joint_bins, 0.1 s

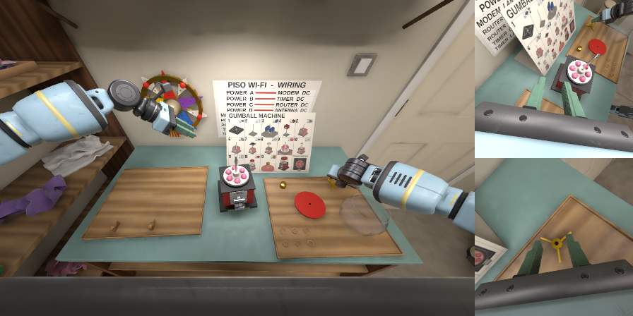R joints 75 57 -88 87 37 -60 86, 563 -454 65, 48 -33 -81, -59 -81 -2, 42. L joints 104 45 -92 82 120 -53 -43, 589 165 305, 24 -67 -70, -94 -34 0, 30. Torso joints 499. Base. Head 0 44. Camera 120 0 628, 72 0 -70, 0 -100 0

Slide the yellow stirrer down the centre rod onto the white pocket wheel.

128 125 123 122 127 133 130 98 128 128 128 128 128 128 128 70 128 128 128 128 128 128
